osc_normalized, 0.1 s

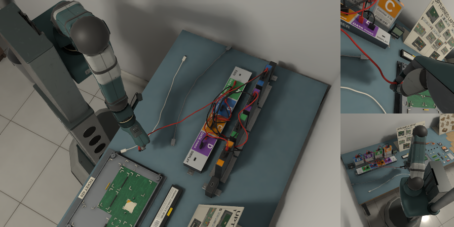R 13 -352 79, -3 12 -99, -11 -99 -11, 0, tips 8 45 123, 19 42 122, 6 44 66. Base. Camera -199 -904 1431, 25 38 -89, 75 -66 -7

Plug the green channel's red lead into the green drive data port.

[0.033, -0.006, -0.090, 0.044, -0.015, 0.006, 1.00, 0.000, 0.000, 0.000, 0.000, 0.000, 0.000, 0.000, -0.001, 0.006, 0.000, 0.000, 0.000]
